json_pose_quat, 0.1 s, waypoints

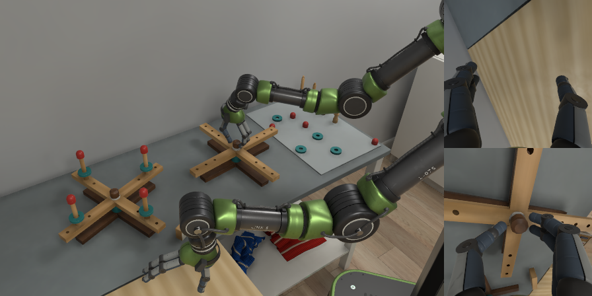R 694 -177 102, -15 5 -99, -94 30 16, 37, tips 0 -28 145, 12 26 147, -12 26 146. L 673 472 151, 49 20 -85, -78 -33 -53, 126, tips 0 75 145, 12 -74 147, -12 -74 147. Base. Camera 398 1017 1033, 22 -76 -62, -96 -29 1
{"right": {"position": [0.694, -0.177, 0.102], "rotation": [0.046, 0.590, -0.804, -0.064], "gripper": 0.037, "thumb": [0.000, -0.028, 0.145], "index": [0.012, 0.026, 0.147], "middle": [-0.012, 0.026, 0.146]}, "left": {"position": [0.673, 0.472, 0.151], "rotation": [0.229, -0.801, 0.532, -0.152], "gripper": 0.126, "thumb": [0.000, 0.075, 0.145], "index": [0.012, -0.074, 0.147], "middle": [-0.012, -0.074, 0.147]}, "base": [0.000, 0.000, 0.000]}

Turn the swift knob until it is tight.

{"right": {"position": [0.695, -0.177, 0.102], "rotation": [0.044, 0.588, -0.805, -0.063], "gripper": 0.038, "middle": [-0.012, 0.027, 0.146]}, "left": {"rotation": [0.226, -0.799, 0.536, -0.154]}}
